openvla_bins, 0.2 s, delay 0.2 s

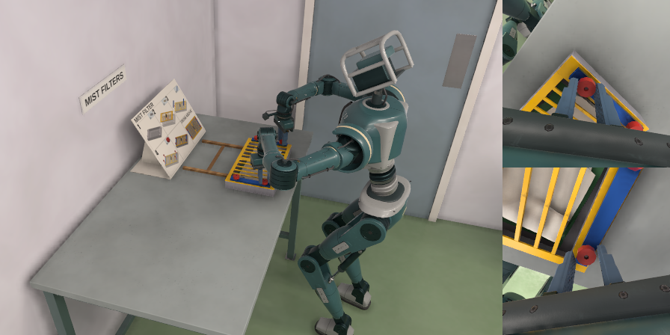R 143 -125 2121, -2 81 58, -37 -55 75, 33. L 55 50 1863, -2 83 56, -96 14 -24, 25. Base. Camera 1171, 2 -82 -57

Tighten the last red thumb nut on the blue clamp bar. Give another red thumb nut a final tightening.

128 128 128 129 68 86 76 128 128 128 128 128 128 1 128 128 128
